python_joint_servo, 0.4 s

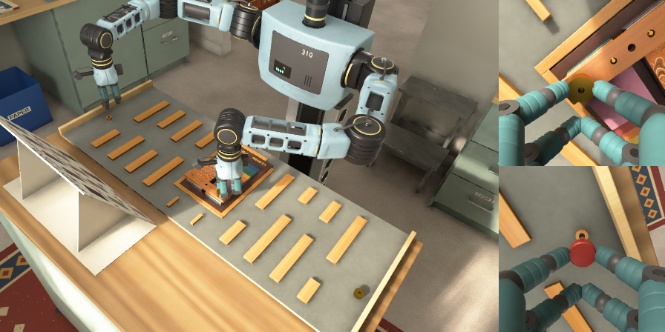R joints 108 72 -109 85 95 -88 128, 486 -451 81, 0 0 -100, -43 -90 0, 18, tips 18 -16 131, 19 18 131, -19 6 127, -19 -6 127. L joints 89 24 -89 84 -91 91 -69, 511 72 63, 0 0 -100, -63 -78 0, 17, tips 19 16 130, 19 -17 130, -19 -6 129, -19 5 129. Torso joints 656. Base. Camera 1045 509 862, -58 -40 -71, -62 78 6
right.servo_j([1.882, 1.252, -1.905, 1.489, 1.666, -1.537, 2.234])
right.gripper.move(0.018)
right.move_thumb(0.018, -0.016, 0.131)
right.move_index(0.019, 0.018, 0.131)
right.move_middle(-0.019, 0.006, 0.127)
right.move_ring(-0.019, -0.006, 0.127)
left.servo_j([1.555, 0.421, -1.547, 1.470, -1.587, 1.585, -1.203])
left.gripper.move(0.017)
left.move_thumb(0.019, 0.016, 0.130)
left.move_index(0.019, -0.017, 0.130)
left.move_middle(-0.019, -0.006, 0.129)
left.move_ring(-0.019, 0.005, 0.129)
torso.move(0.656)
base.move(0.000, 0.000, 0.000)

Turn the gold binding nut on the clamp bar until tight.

right.gripper.move(0.003)
right.move_thumb(0.018, -0.006, 0.127)
right.move_index(0.019, 0.000, 0.125)
right.move_middle(-0.019, 0.001, 0.125)
right.move_ring(-0.019, -0.002, 0.125)
left.servo_j([1.555, 0.426, -1.545, 1.448, -1.586, 1.586, -1.650])
left.gripper.move(0.002)
left.move_thumb(0.019, -0.001, 0.123)
left.move_index(0.020, 0.010, 0.117)
left.move_middle(-0.019, 0.016, 0.116)
left.move_ring(-0.019, -0.017, 0.115)
